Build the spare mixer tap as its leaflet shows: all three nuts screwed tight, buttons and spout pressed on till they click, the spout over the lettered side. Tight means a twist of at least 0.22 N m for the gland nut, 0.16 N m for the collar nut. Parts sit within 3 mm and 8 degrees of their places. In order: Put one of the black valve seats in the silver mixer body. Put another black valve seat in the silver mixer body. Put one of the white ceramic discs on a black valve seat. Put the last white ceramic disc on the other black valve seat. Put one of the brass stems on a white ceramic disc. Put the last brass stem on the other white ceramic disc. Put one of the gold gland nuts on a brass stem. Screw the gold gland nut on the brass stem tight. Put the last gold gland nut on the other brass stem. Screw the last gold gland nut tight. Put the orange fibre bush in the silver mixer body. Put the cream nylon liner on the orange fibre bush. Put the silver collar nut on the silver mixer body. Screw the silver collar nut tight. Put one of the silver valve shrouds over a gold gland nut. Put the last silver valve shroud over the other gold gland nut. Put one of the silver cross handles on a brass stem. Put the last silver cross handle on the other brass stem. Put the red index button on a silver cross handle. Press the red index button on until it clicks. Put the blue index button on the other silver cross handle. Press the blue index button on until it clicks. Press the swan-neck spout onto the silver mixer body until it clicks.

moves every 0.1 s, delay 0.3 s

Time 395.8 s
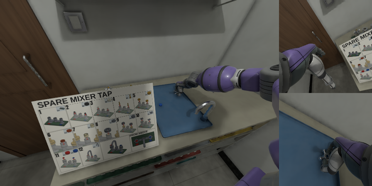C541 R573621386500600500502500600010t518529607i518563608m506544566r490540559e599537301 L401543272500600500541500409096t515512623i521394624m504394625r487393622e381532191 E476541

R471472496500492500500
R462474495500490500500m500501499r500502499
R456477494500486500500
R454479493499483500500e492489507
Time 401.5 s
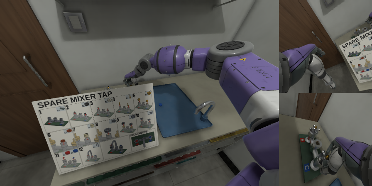C541 R486597373500600500418500558017t517525606i517569608m506544574r490540566e566529320 L401543272500600500541500409096t515512623i521394624m504394625r487393622e381532191 E476541

R543492497500510500500e535490487
R555506496500512500500
R556515496500511500500
R550525497499511500500
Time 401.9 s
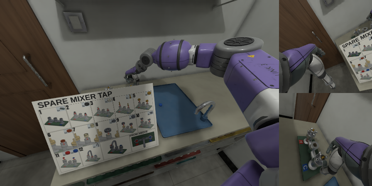C541 R490590373500600500420500561017t517525606i517569608m506544574r490540566e570526318 L401543272500600500541500409096t515512623i521394624m504394625r487393622e381532191 E476541

R546533497499512500500
R535541497500511499500
R524544498500509499500
R511537499500506500500e499510501
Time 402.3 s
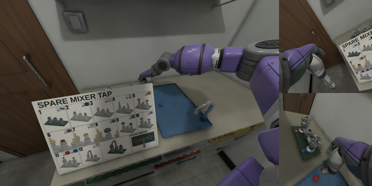C541 R511595372500600500432499573017t517525606i517569608m506544574r490540566e586527311 L401543272500600500541500409096t515512623i521394624m504394625r487393622e381532191 E476541

R504525500500504500500
R500512501
R500505500
hold
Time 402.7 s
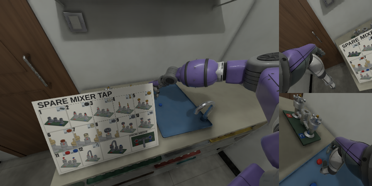C541 R522611371500600500442500581017t517525606i517569608m506544574r490540566e590533308 L401543272500600500541500409096t515512623i521394624m504394625r487393622e381532191 E476541

hold
hold
R499506499
R499513498
